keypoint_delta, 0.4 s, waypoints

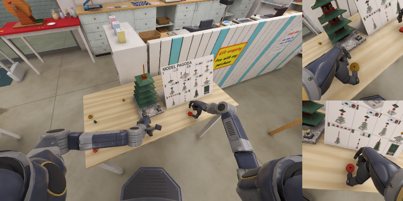R 278 652 408, -34 94 -4, -13 0 99, 36, tips 15 12 112, 15 82 112, 6 44 74, -10 40 66, -22 39 60. L -1 653 292, 34 94 4, 13 0 -99, 30, tips 16 -16 108, 16 -79 108, 6 -44 74, -10 -40 66, -21 -39 60. Base. Camera 680, 0 79 62, 100 0 0

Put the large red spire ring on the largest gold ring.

R500500500501500496500500505t500500500i499500500m499500500r500501499l500500500 L500528499499500505500500496t500500500i500500500m500500500r500500500l500500500 B500500500
